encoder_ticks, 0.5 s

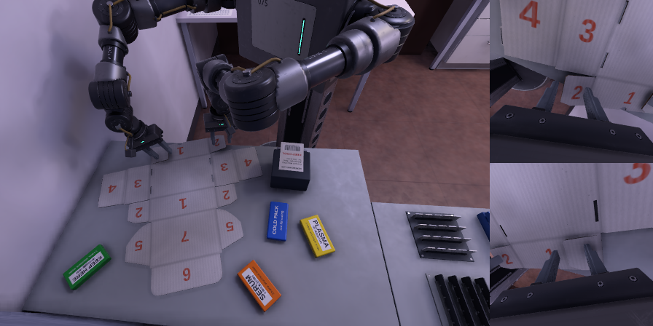R joints 92 20 -118 74 -64 26 -88, 553 -184 26, -23 17 -96, 77 -56 -29, 47. L joints 91 -10 -107 108 -72 -11 80, 373 -54 36, 9 -6 -99, 80 -58 11, 48. Torso joints 709. Base. Camera 708 416 701, -39 -41 -82, -68 74 -5
3099,2272,709,2892,1322,2344,1050,47,3081,1938,827,3274,1227,1926,2964,48,709,0,0,2048

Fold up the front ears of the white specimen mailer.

3093,2271,707,2887,1324,2346,1047,48,3056,1929,806,3217,1247,1918,2916,48,710,0,0,2048
